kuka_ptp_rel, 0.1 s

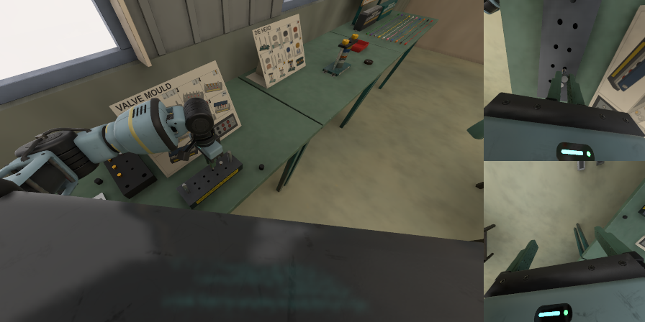R joints 140 75 -92 114 -67 115 -135, 344 -392 402, 0 0 -100, 0 100 0, 110. L joints 79 36 -75 106 70 -95 26, 440 155 91, -1 0 -100, 65 76 -1, 13. Torso joints 484. Base. Head 6 55. Camera 128 8 574, 56 6 -82, 11 -99 0

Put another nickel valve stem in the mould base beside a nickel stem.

L: PTP_REL {A1 -0.22, A2 0.09, A3 -0.09, A4 -0.06, A5 -0.21, A6 0.23, A7 -0.12}
L: GRIP(0.0)
